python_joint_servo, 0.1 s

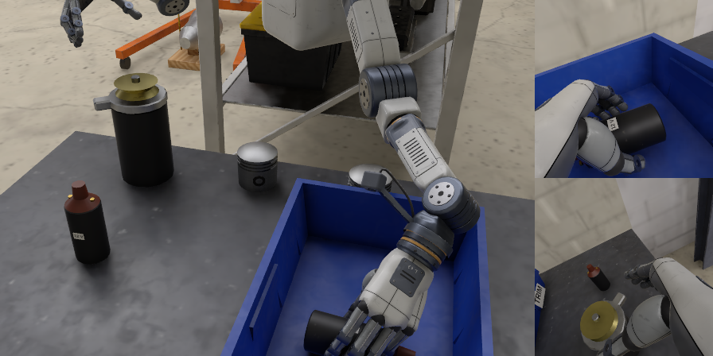R joints 40 29 -22 110 -111 76 -125, 460 -13 285, -20 78 -59, 98 18 -10, 96, tips 15 -12 123, 21 106 124, 4 106 125, -13 107 122, -28 104 102. L joints 16 44 62 38 54 -60 -40, 369 637 40, 41 -23 -88, -75 -64 -17, 64, tips 15 -6 125, 21 -86 126, 4 -85 125, -12 -86 122, -27 -84 111. Torso joints 727. Camera 709 1032 627, -41 -73 -55, -87 49 0
right.servo_j([0.701, 0.501, -0.382, 1.917, -1.941, 1.326, -2.178])
right.gripper.move(0.096)
right.move_thumb(0.015, -0.012, 0.123)
right.move_index(0.021, 0.106, 0.124)
right.move_middle(0.004, 0.106, 0.125)
right.move_ring(-0.013, 0.107, 0.122)
right.move_little(-0.028, 0.104, 0.102)
left.servo_j([0.282, 0.765, 1.079, 0.662, 0.947, -1.040, -0.703])
left.gripper.move(0.064)
left.move_thumb(0.015, -0.006, 0.125)
left.move_index(0.021, -0.086, 0.126)
left.move_middle(0.004, -0.085, 0.125)
left.move_ring(-0.012, -0.086, 0.122)
left.move_little(-0.027, -0.084, 0.111)
torso.move(0.727)

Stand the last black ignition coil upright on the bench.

left.servo_j([0.311, 0.787, 1.078, 0.558, 0.964, -0.998, -0.777])
left.gripper.move(0.060)
left.move_thumb(0.015, -0.009, 0.125)
left.move_index(0.021, -0.084, 0.126)
left.move_middle(0.004, -0.084, 0.125)
left.move_ring(-0.012, -0.084, 0.122)
left.move_little(-0.028, -0.090, 0.109)
